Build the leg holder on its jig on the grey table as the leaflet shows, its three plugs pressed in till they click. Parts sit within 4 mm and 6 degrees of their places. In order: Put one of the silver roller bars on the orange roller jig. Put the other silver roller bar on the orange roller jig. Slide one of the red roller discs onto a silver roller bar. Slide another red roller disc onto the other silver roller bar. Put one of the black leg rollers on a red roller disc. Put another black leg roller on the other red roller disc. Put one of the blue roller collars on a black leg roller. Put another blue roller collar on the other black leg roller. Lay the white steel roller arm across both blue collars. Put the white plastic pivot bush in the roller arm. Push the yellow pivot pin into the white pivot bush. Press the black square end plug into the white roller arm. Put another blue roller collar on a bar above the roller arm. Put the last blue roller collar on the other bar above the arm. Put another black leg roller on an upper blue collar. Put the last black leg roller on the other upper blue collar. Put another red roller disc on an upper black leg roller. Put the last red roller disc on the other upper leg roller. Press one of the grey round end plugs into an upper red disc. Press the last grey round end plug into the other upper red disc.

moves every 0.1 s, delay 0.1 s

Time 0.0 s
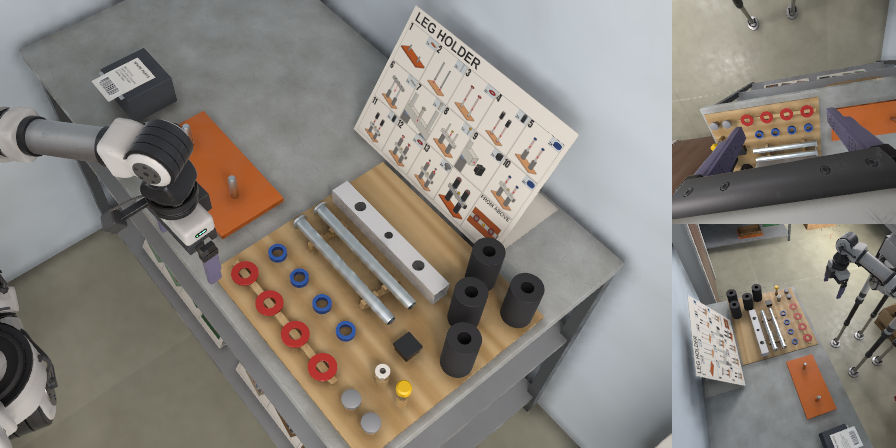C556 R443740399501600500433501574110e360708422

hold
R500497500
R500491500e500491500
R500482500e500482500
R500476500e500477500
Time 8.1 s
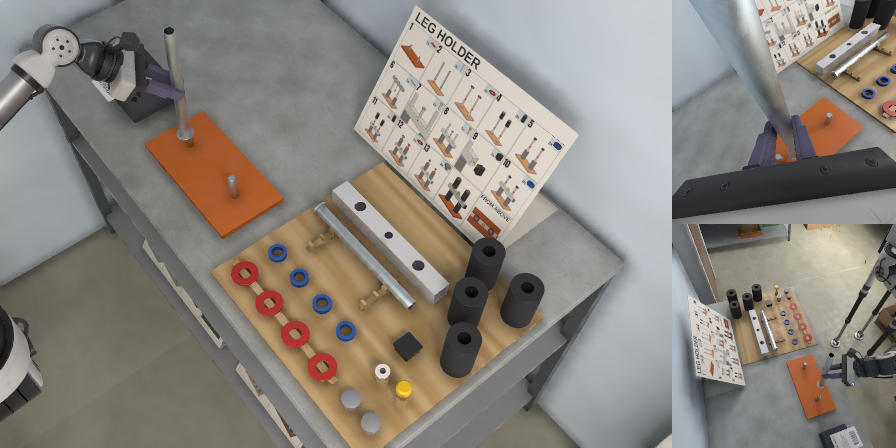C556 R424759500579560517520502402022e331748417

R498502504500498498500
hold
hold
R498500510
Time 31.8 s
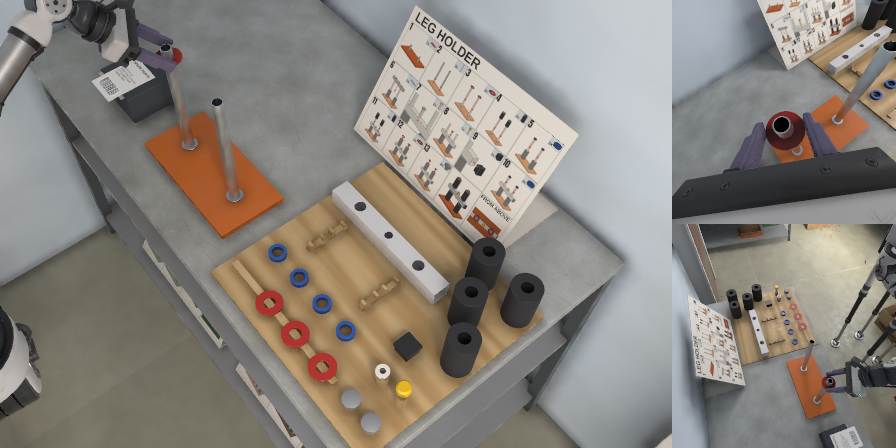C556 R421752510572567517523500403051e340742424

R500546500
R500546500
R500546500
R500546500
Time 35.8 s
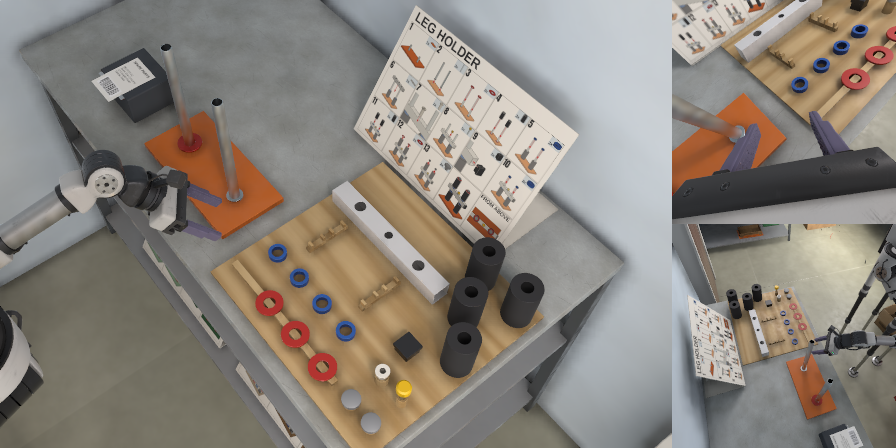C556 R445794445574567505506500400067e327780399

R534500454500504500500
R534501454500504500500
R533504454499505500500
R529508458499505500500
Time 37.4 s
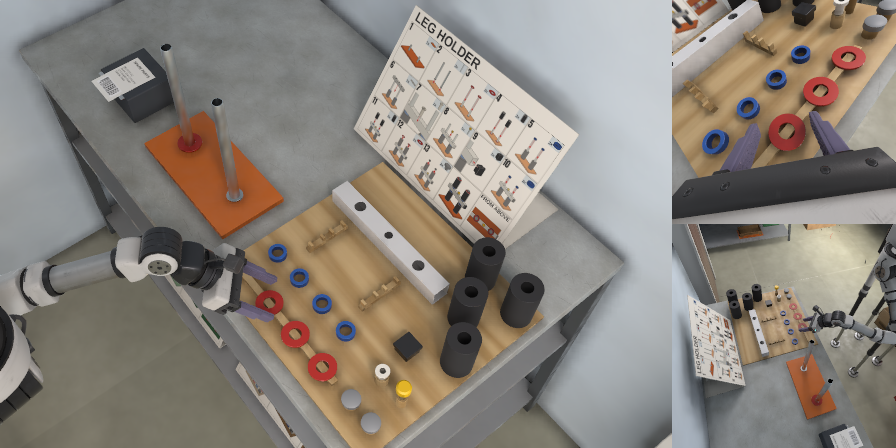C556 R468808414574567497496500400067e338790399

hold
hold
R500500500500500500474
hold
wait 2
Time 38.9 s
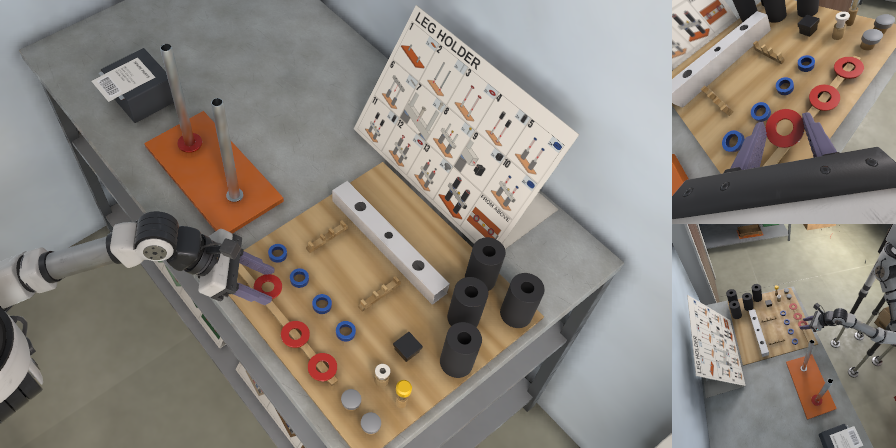C556 R466794420574567498497500400049e339784405

R491453533
R490454534
R490454534
R490454533
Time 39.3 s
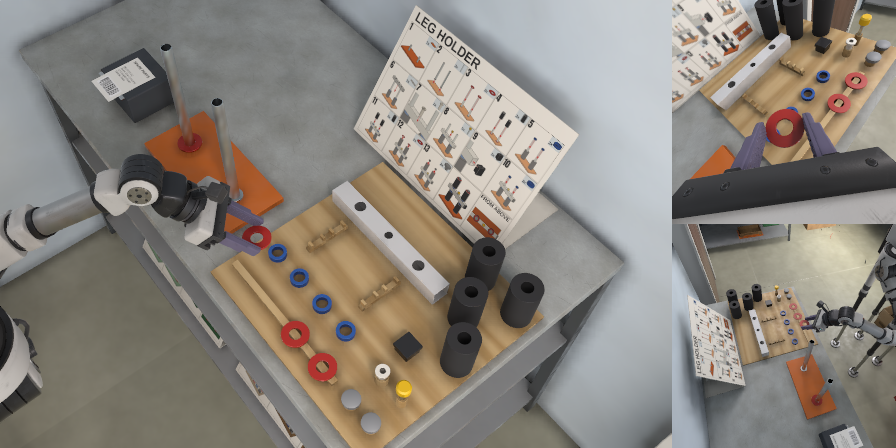C556 R462774434574567497497500400049e339771414

R489454533
R489454534
R488455535500500500500
R487456535
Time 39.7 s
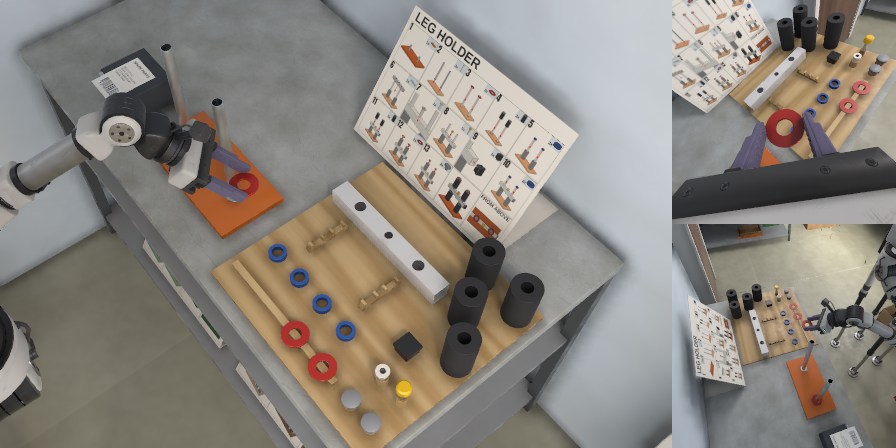C556 R457755449574567497496500400049e340758420

R486457536
R486460539
R485467542
R486480540
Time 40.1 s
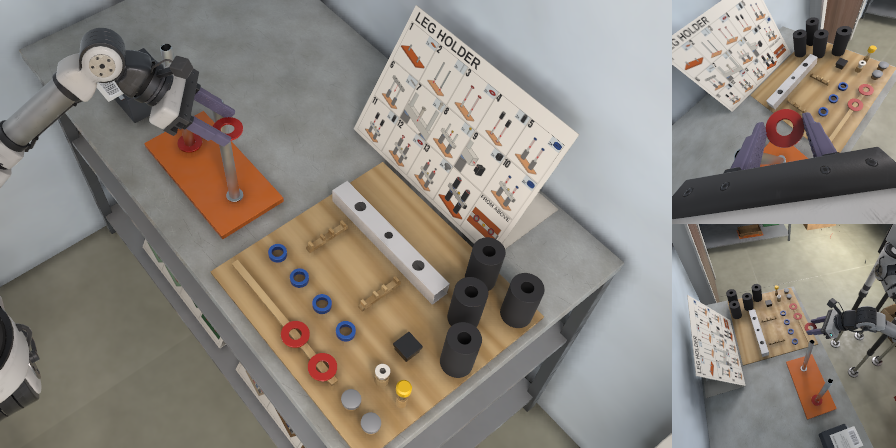C556 R451738465574567497496499400049e343746425

R488493534
R493505524
R496512514
R498510506
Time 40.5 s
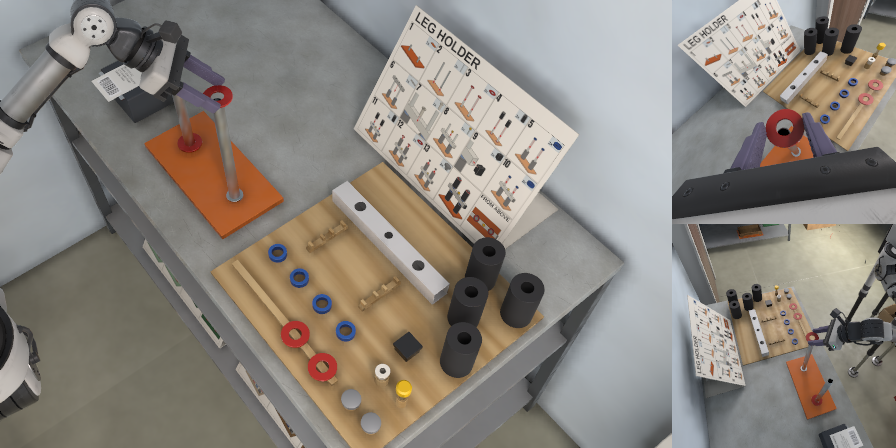C556 R447739476574567497496500400049e345745426

R499504502
hold
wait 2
R499500499
R498500499
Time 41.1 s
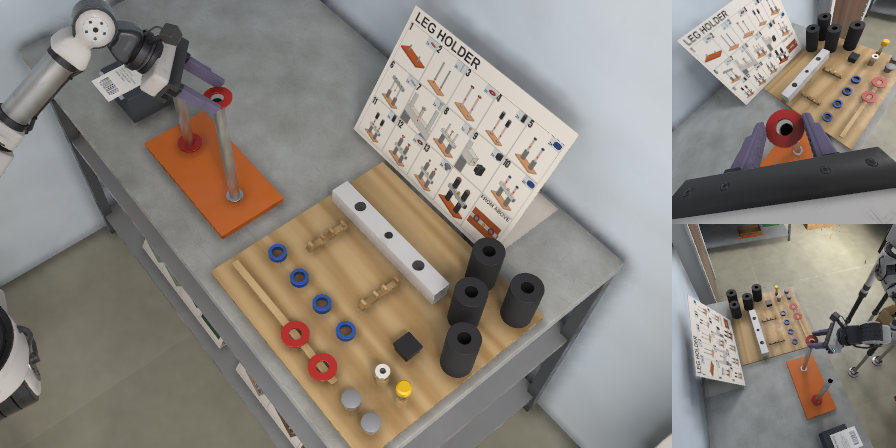C556 R447740476574567497497500400049e345745426

R498502500
R499504500
R500506500
R500505500
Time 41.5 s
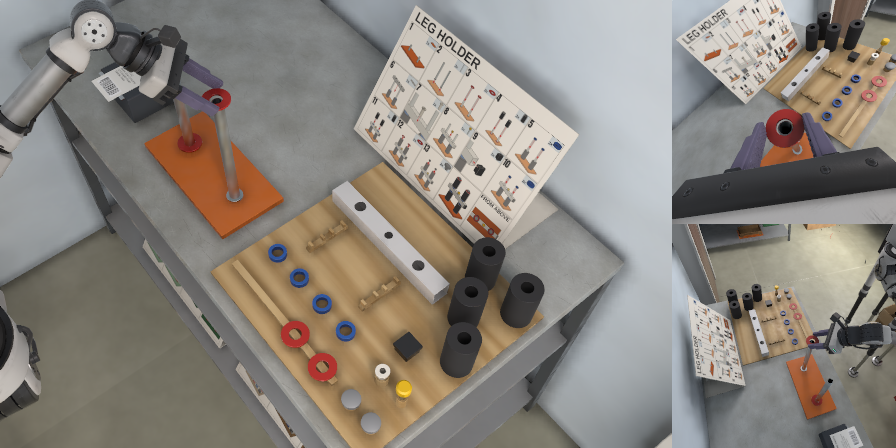C556 R446741476574567497497500400049e344746426

R500505500
R500505500
hold
R500501500
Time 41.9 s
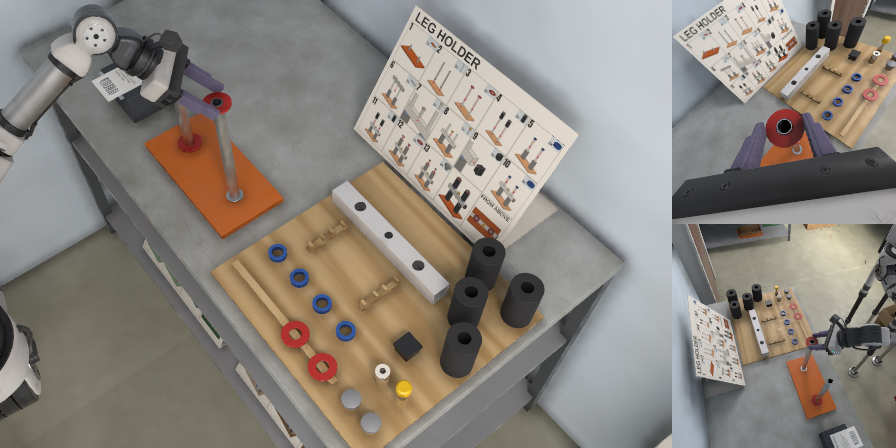C556 R446743476574567497497500400049e344748425

hold
hold
R500512500
R500525500
R500537500
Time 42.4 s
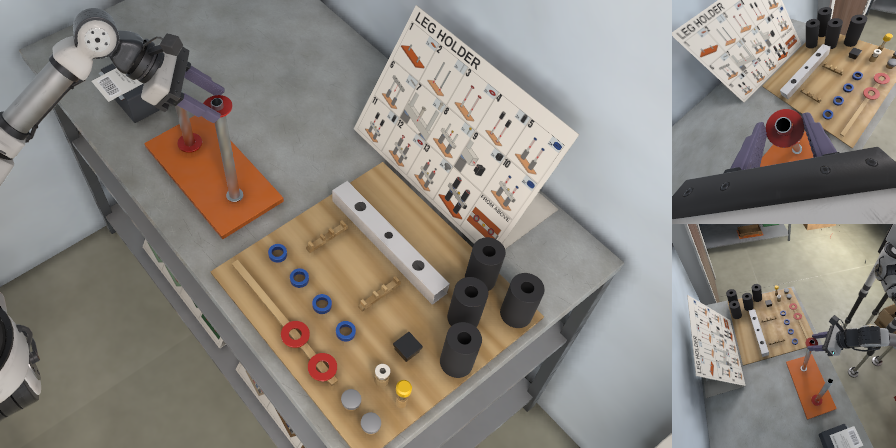C556 R446748476574567497497500400049e343751425

R500542500
R500546501
R500546500
R500546500
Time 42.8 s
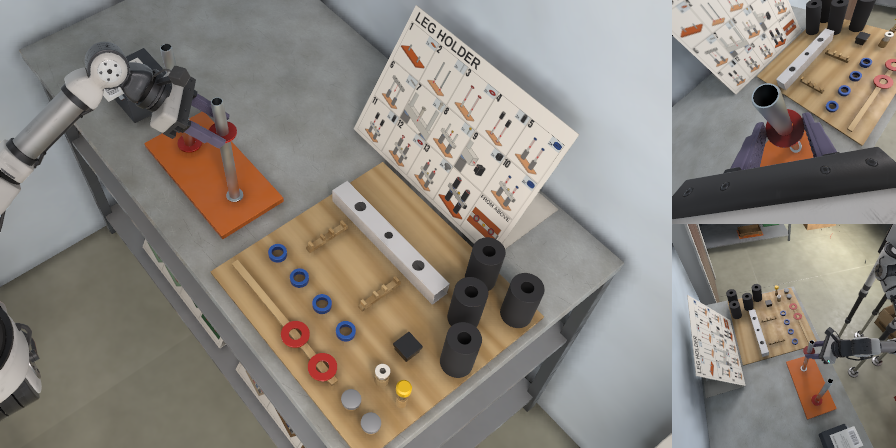C556 R446767476574567497496500400049e342762421

R500545500
R500546500
R500546501
R500546501
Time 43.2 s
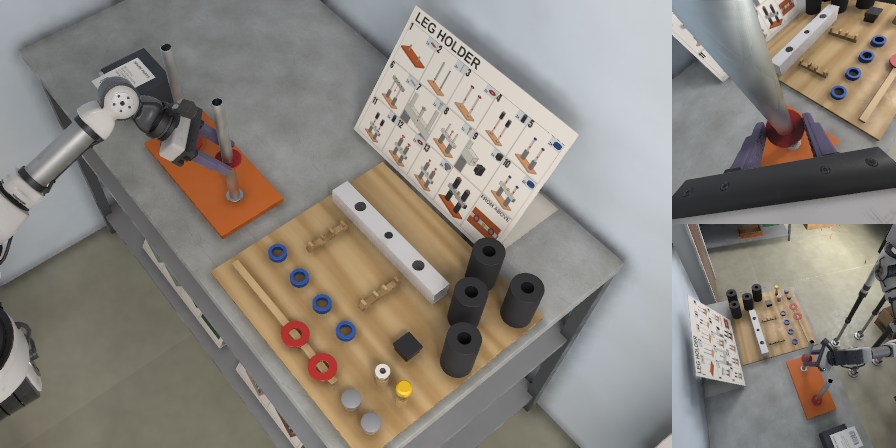C556 R446787476574567497496500400049e342772416

R500545500e504526486
R500542500e505524487
R500537500500500500500e504518490
R500526500
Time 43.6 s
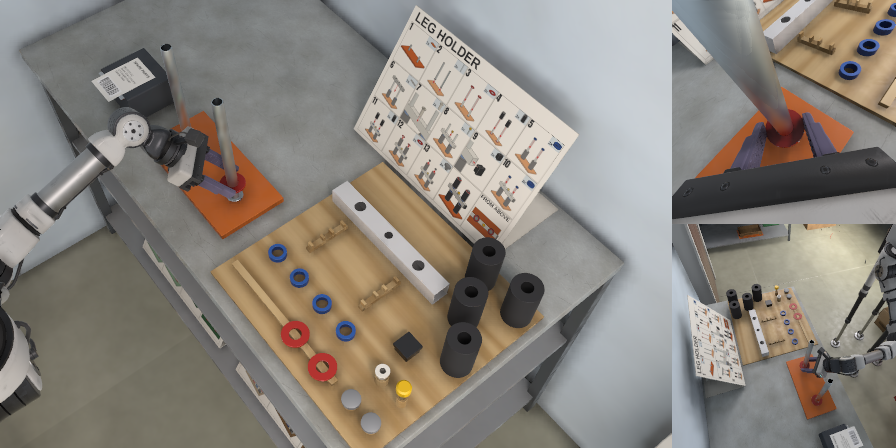C556 R446804476574567497496500400049e344781411

R499516500
R499507500
hold
R500500501
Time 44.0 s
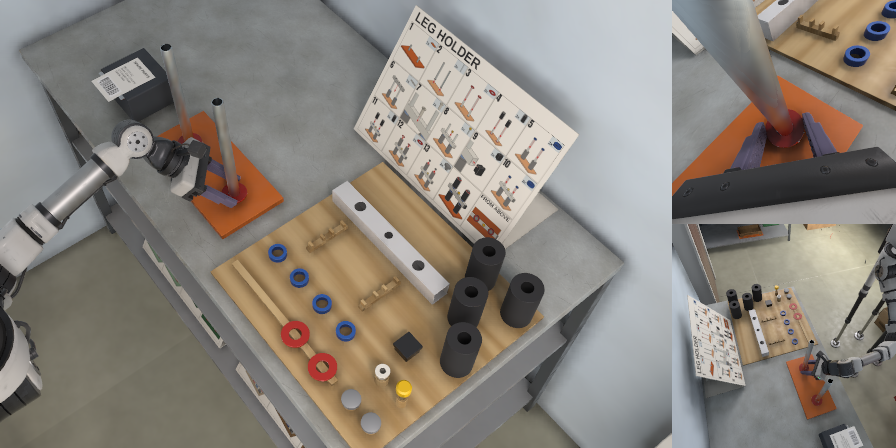C556 R446809476574567497496500400049e345783410

hold
R500500500501500500515
hold
hold
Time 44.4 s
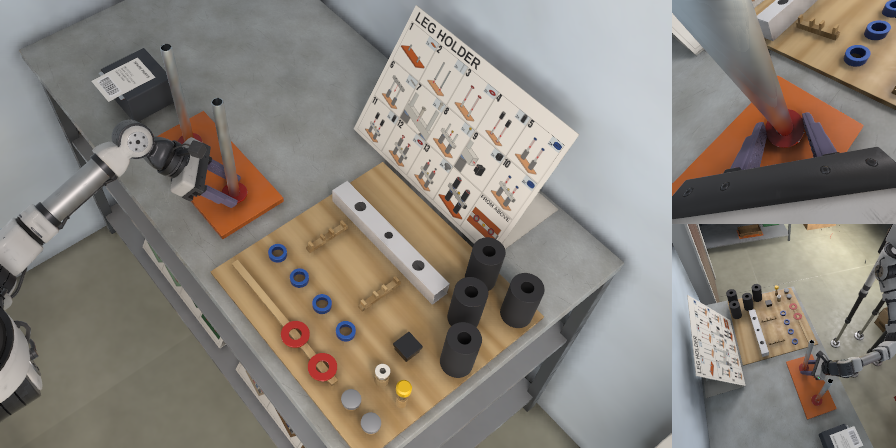C556 R446809476574567498496501400050e345783410

hold
hold
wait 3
R490492501
R479485500
